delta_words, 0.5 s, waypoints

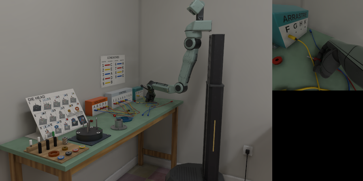R 122 588 2602, -30 94 16, 47 0 88, 0, tips 22 41 128, 25 68 130, 8 53 80, -13 49 72. Base. Camera 586, 0 18 98, 100 0 0

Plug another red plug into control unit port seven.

R right 18 up 11 near 8 tipnear 7 tipright 17t501507497i501492496m500500497r500502496
